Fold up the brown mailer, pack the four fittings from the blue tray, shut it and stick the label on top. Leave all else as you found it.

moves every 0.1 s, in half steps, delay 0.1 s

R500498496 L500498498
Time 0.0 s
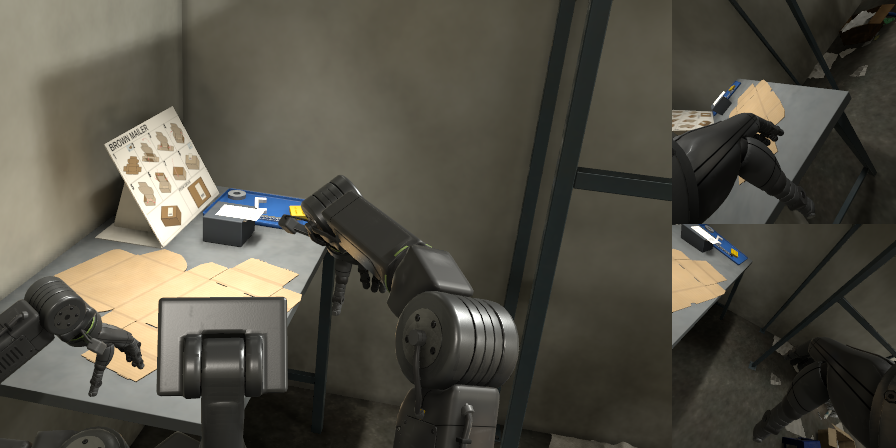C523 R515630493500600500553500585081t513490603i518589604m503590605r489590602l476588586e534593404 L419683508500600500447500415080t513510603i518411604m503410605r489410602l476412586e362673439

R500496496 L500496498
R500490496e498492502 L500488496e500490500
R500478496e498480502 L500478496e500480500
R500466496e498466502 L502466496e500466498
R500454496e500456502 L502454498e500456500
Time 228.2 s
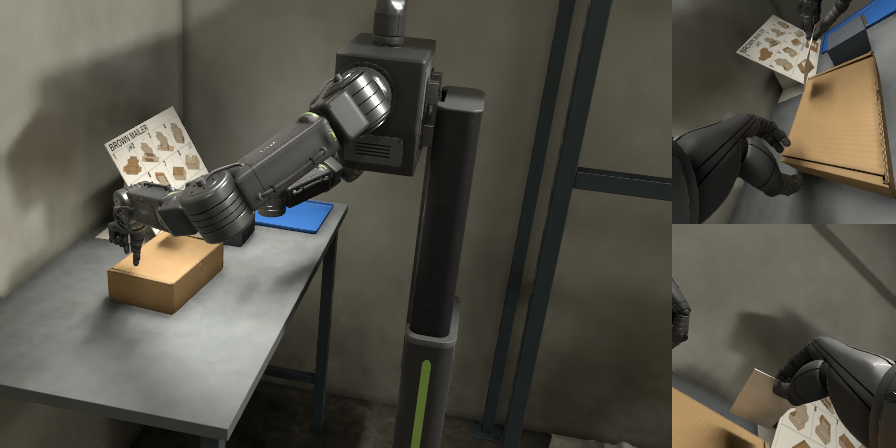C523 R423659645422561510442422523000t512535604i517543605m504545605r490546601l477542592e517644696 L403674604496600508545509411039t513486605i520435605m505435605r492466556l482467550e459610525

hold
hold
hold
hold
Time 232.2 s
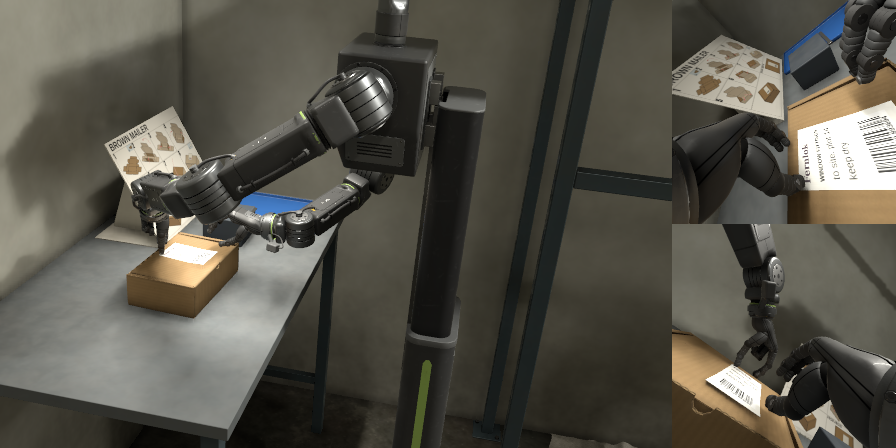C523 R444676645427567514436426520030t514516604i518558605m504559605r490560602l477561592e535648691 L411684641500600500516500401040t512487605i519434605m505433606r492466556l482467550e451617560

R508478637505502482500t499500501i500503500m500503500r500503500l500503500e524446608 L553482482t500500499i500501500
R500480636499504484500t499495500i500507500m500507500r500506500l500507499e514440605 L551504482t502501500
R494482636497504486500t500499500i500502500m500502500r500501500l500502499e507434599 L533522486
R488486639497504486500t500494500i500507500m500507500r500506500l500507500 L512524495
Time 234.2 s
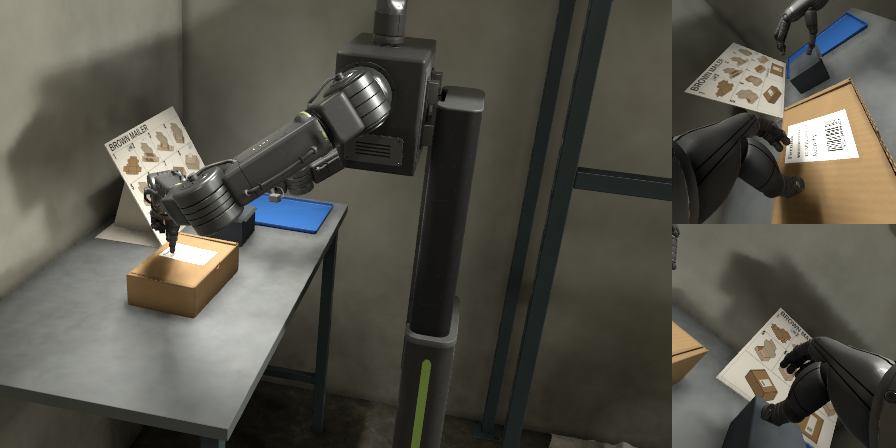C523 R443671689440579516424438520053t513506605i518572605m504572606r490572602l477575592e542627724 L418676625498600504524504403044t512489604i520433605m505432605r492466556l482467550e454614538

L419484376512472505500t500502500i500498500m500498500
L419486376512472505500t500502500i500498500m500498500
L419486376512472505500t500502500i500498500m500498500
L421486376512472505500t500503500i500497500m500497500e521480455
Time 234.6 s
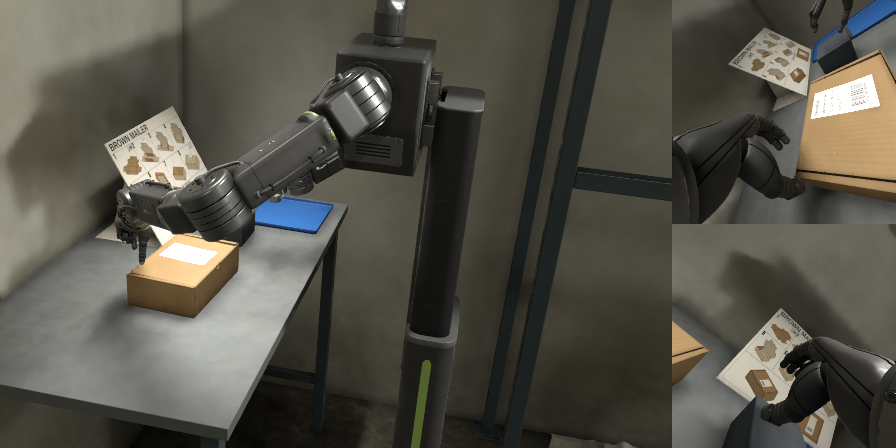C523 R443671689440579516424438520053t513506605i518572605m504572606r490572602l477575592e542627724 L404673605495599510539511409048t512491605i520430605m506430605r492466556l482467550e459610526

L424486382510474505500m500498500
L446490414508482505500
L471494454504490502500
L493498485
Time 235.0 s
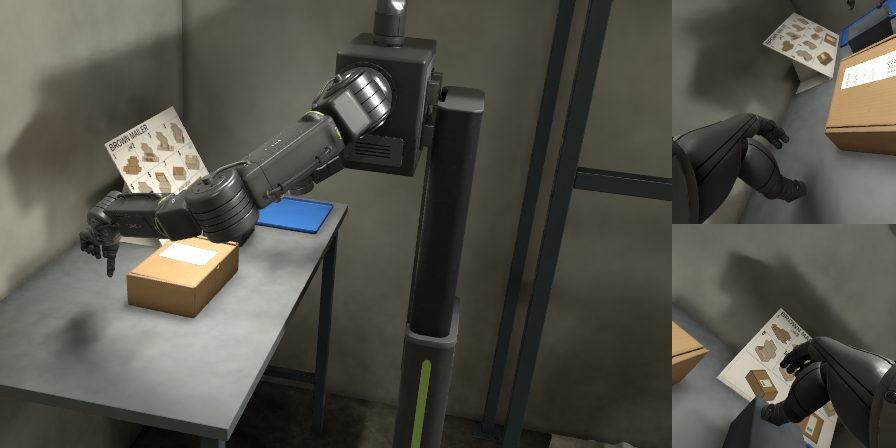C523 R443671689440579516424438520053t513506605i518572605m504572606r490572602l477575592e542627724 L393671588491598515550517415053t512493605i520428605m506428605r492466556l482467550e462607519

L500498498
hold
hold
hold
hold
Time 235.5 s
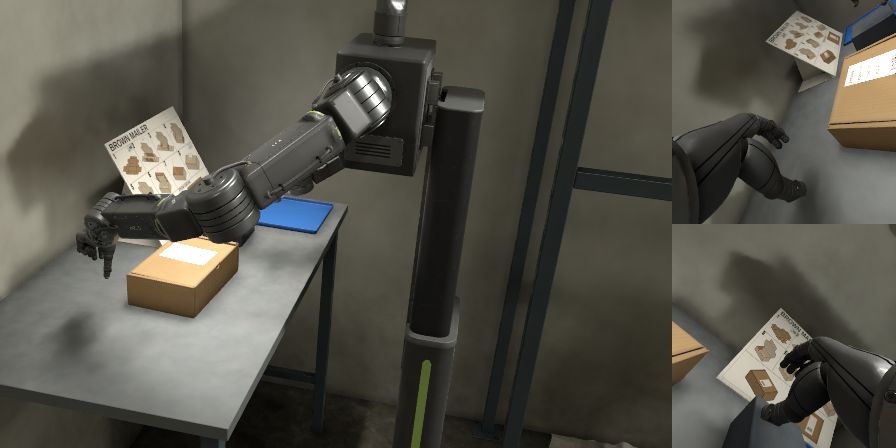C523 R443671689440579516424438520053t513506605i518572605m504572606r490572602l477575592e542627724 L392671587491598515551518416053t512493605i520428605m506428605r492466556l482467550e463607518

R502500498
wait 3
L533502537494510498500t501495500i500505500m500505500
L565506573490520497500
L593510603486528495500t500495500i500505500m500505500
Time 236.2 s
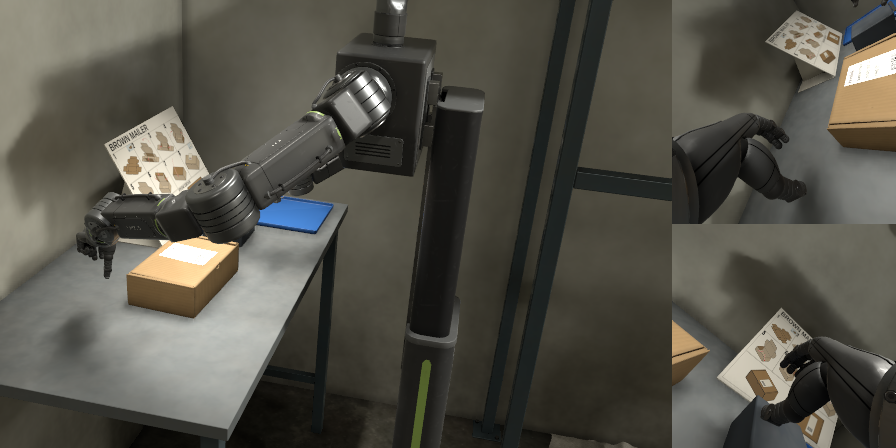C523 R443672688440579516424438520053t513506605i518572605m504572606r490572602l477575592e542628724 L393671587491599515550517415051t512493605i520429605m506429605r492466556l482467550e463607519

L600510612486530495500t500497500i499502500
L602510614486530495500t501486498i499507499m500507498r500500498l500500498
R502498500 L602510614486530493500t500499500i500501500m500501500r500500499l500500499e472516552
L596512609486528493500r499500500
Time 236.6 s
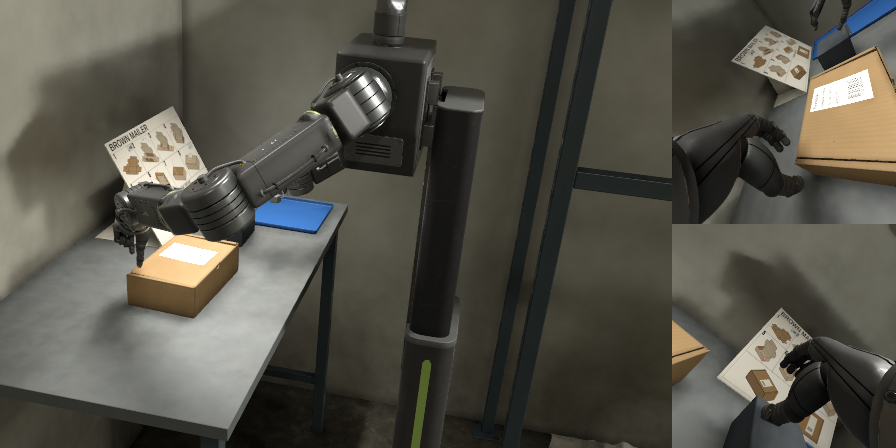C523 R443672689440579516424438520053t513506605i518572605m504572606r490572602l477575592e542628724 L408673605496600508536509407038t513485604i520435605m505435605r492466555l482467550e460609523

L588514607486526495500r500500501l500500501
L575520600490520497500
L563526593
L550532584
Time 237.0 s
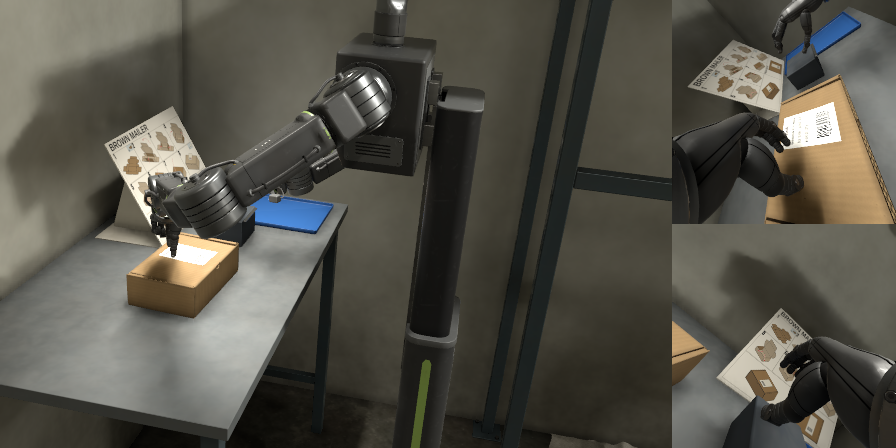C523 R443672689440579516424438520053t513506605i518572605m504572606r490572602l477575592e542628724 L423676622499600500522501402040t512487605i520434605m506435605r492466555l482467550e455612534

L540534577
L528540554
L516542527
L506532506
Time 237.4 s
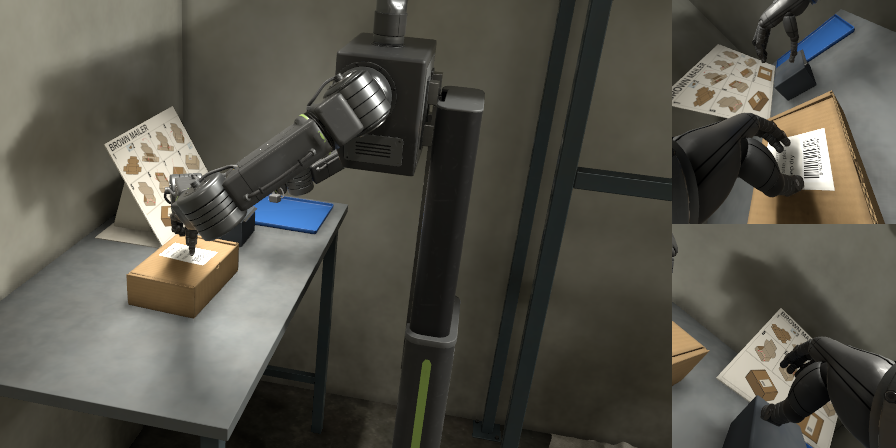C523 R443672689440579516424438520053t513506605i518572605m504572606r490572602l477575592e542628724 L430682636500600500520500402040t512487605i520434605m506435605r492466555l482467550e455619544

L502514498
L504492496
L508480495
L525478492
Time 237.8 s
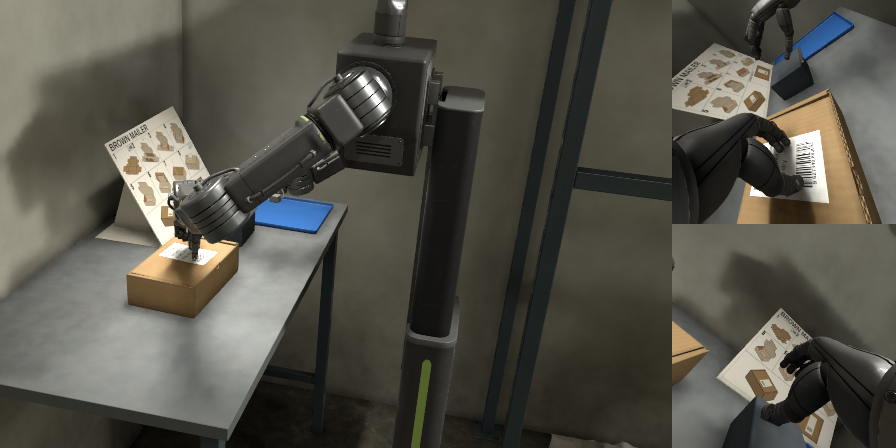C523 R443672689440579516424438520053t513506605i518572605m504572606r490572602l477575592e542628724 L431685637499600500520500402040t512487604i520434605m505435605r492466555l482467550e456620546

L537484487
L537506489
L523522492e506506496
L510526495
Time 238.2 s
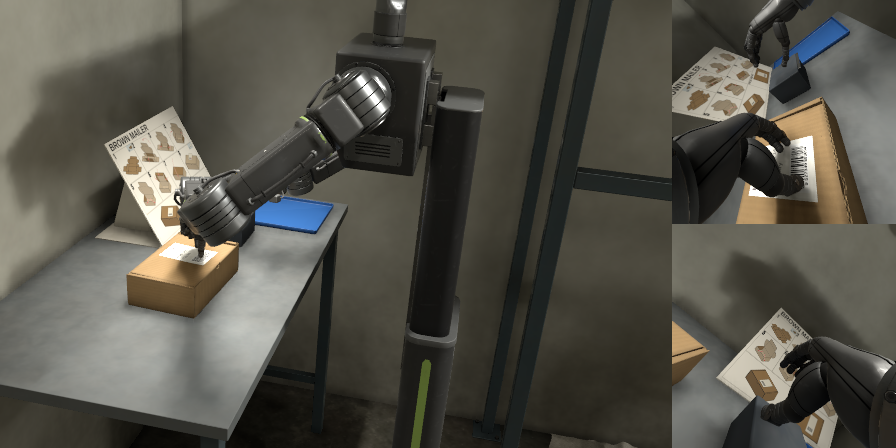C523 R443672689440579516424438520053t513506605i518572605m504572606r490572602l477575592e542628724 L435683635499600500520500402040t512487604i520434605m505434605r492466555l482467550e457620543

L502512498
L498476494
L491448483500498500500t500501500i500498500m500497500
L473438452504492500500
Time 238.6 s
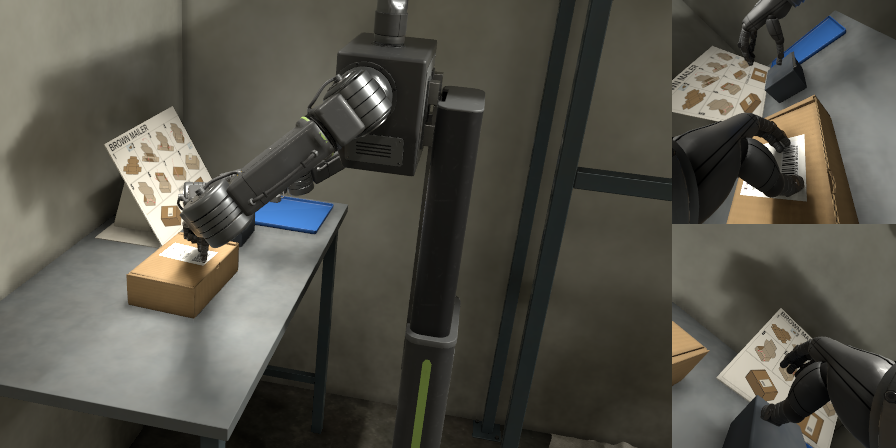C523 R443672689440579516424438520053t513506605i518572605m504572606r490572602l477575592e542628724 L436685635500600500520500402040t513487604i520434605m506435605r492466555l482467550e457621543

L456446419508484503500t500502500i500498500
L438466387510478503500t500503500i500497500m500498500
L429478372512474505500
L424484364512472505500t500504500i500496500m500496500
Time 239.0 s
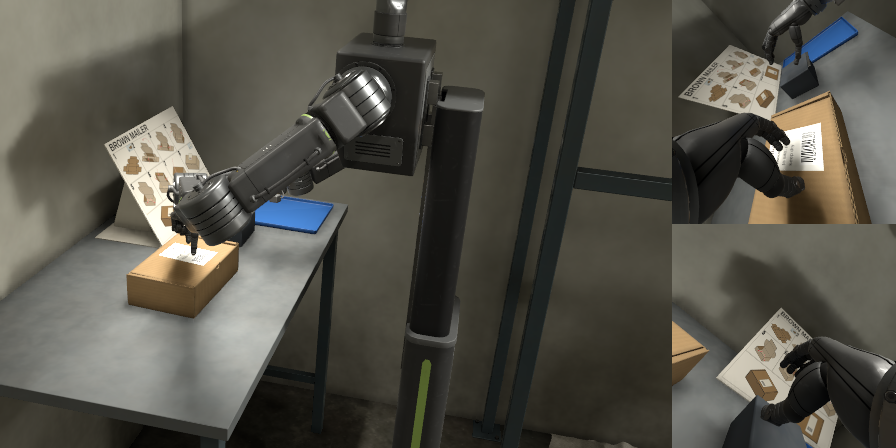C523 R443672689440579516424438520053t513506605i518572605m504572606r490572602l477575592e542627724 L430676625498600503527503404045t512489605i520432605m506432605r492466555l482467550e458615532

L422486362512472505500t500502500i500498500m500498500
L420486362512472505500t500505500i500496500m500495500
L420486364510474505500t500503500i500498500m500498500
L420486364510474505500t500505500i500495500m500495500
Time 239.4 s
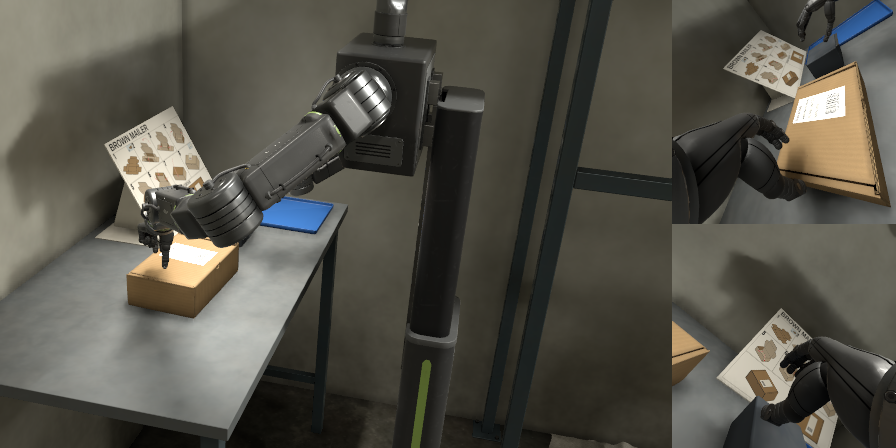C523 R443672688440579516424438520053t513506605i518572605m504572606r490572602l477575592e542627724 L417673602495599509541511410052t512493605i520428605m506428605r492466555l482467550e464608517

L425486370510474505500
L447490406508480505500e516476473
L474494448
L493498483
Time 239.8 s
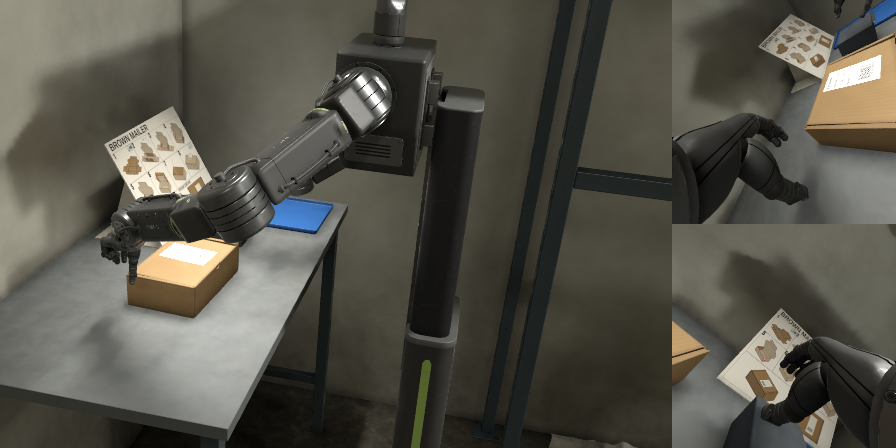C523 R443671688440579516424438520053t513506605i518572605m504572606r490572602l477575592e542628724 L404671582491599514553517417061t512497605i520424605m506424605r492466555l482467550e469602510

hold
hold
hold
hold
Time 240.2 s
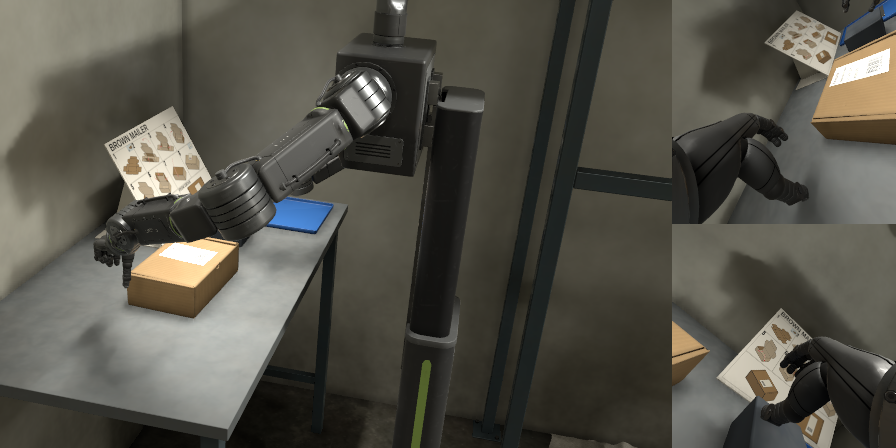C523 R443672689440579516424438520053t513506605i518572605m504572606r490572602l477575592e542628724 L403671579490598515555518418061t512497605i520423605m506423605r492466555l482467550e469601509

hold
hold
L502500502
hold
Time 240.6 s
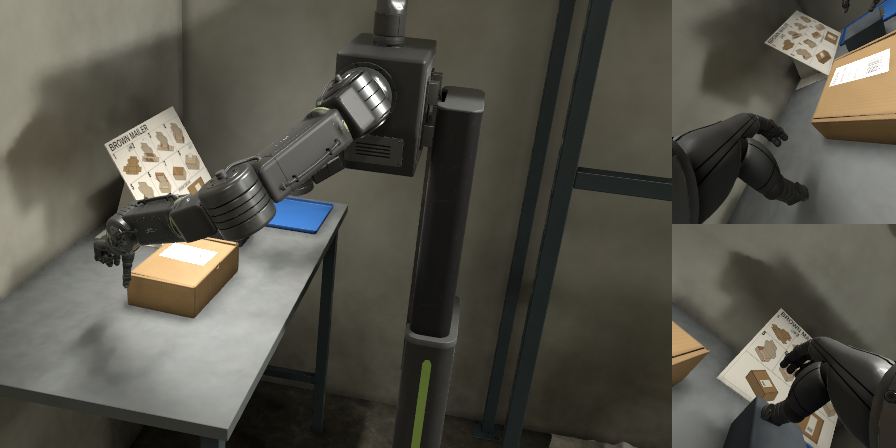C523 R443671688440579516424438520053t513506605i518572605m504572606r490572602l477575592e542628724 L403671579490598515555518418061t512497605i520423605m506423605r492466555l482467550e469601509

hold
hold
hold
hold
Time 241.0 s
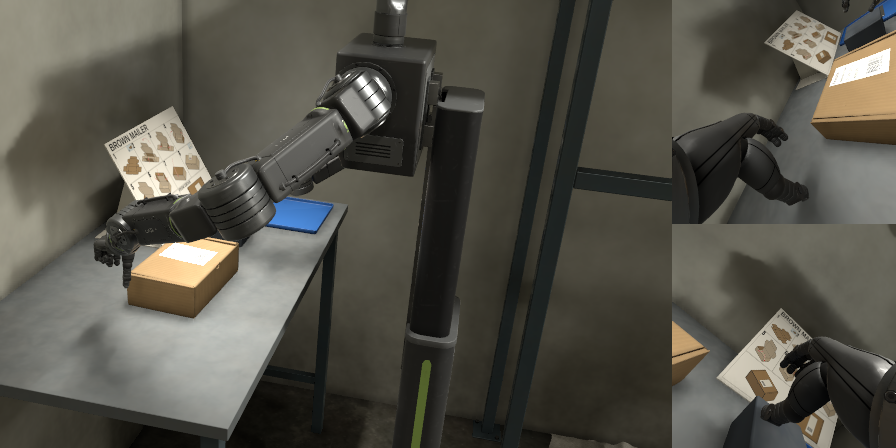C523 R443672688440579516424438520053t513506605i518572605m504572606r490572602l477575592e542628724 L403672580490598515555518418061t512497605i520423605m506423605r492466555l482467550e469601509

done
